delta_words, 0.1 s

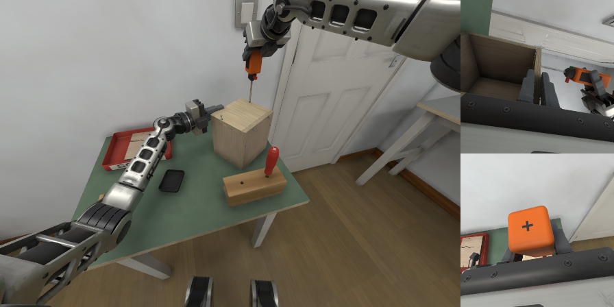R 73 133 576, -24 64 73, 95 -1 32, 42. L -37 296 517, 81 0 58, 0 -100 0, 12. Base. Head 3 46. Camera 476, 0 71 70, 100 0 0

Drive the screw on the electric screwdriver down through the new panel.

R right 2 down 30 away 1 tipnear 3 cw 1 tipright 1 close 10 L right 1 down 1 tipaway 0 close 11
